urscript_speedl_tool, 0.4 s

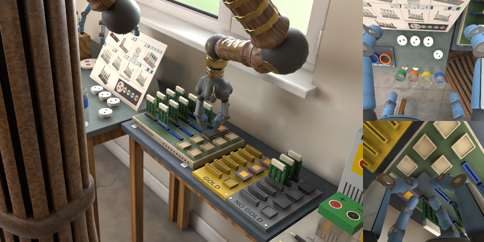R 143 725 1256, 1 100 -1, -63 1 78, 40, tips 0 -29 179, 29 0 179, 0 30 179, -30 0 179. L -260 495 1534, 0 100 3, 100 0 -7, 195, tips 0 110 179, 110 0 179, 0 -110 179, -110 0 179. Base. Camera 791, 2 50 86, 100 -5 0

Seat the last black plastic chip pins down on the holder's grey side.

speedl(in_tool([0.000, 0.002, 0.049, 0.00, 0.00, 0.00]), a=5) # right
rq_move(204) # right
set_thumb([0.000, 0.000, 0.000]) # right
set_index([0.000, 0.000, 0.000]) # right
set_middle([0.000, 0.000, 0.000]) # right
set_ring([0.000, 0.000, 0.000]) # right
speedl(in_tool([-0.001, 0.001, -0.001, 0.00, 0.00, 0.00]), a=5) # left
rq_move(0) # left
set_thumb([0.000, 0.000, 0.000]) # left
set_index([0.000, 0.000, 0.000]) # left
set_middle([0.000, 0.000, 0.000]) # left
set_ring([0.000, 0.000, 0.000]) # left
set_base([0.000, 0.000, 0.000])
